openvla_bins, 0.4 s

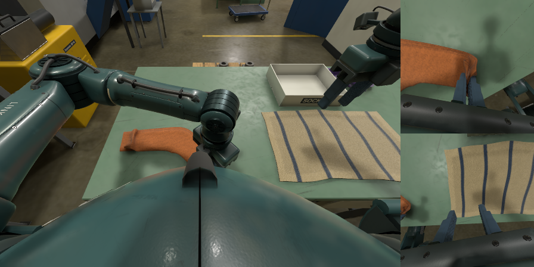R 317 -76 357, 0 57 82, 98 -14 10, 45. L 33 82 439, -1 58 82, 64 63 -44, 6. Base. Head 0 54. Camera 1265, 0 -58 -81

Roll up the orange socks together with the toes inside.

128 128 128 128 128 128 105 109 105 134 60 174 96 1 128 128 128 128 128
